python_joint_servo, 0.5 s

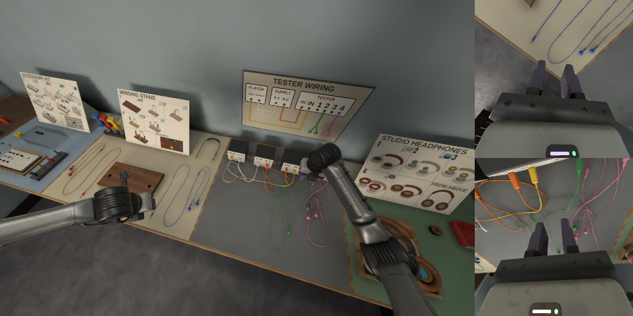R joints 38 32 -29 92 41 -106 42, 567 -297 134, 11 -2 -99, -27 -96 -1, 26. L joints 90 69 -111 130 -123 70 -96, 423 322 179, 30 7 -95, 26 -97 1, 30. Torso joints 396. Base. Head 0 54. Camera 233 0 736, 58 0 -81, 0 -100 0
right.servo_j([0.656, 0.556, -0.512, 1.607, 0.713, -1.842, 0.730])
right.gripper.move(0.026)
left.servo_j([1.562, 1.201, -1.936, 2.264, -2.142, 1.225, -1.681])
left.gripper.move(0.030)
torso.move(0.396)
base.move(0.000, 0.000, 0.000)
head.move(-0.001, 0.950)

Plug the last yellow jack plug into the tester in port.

right.servo_j([0.414, 0.868, -0.469, 2.168, 0.801, -1.789, 0.996])
left.servo_j([1.562, 1.199, -1.936, 2.262, -2.144, 1.225, -1.680])
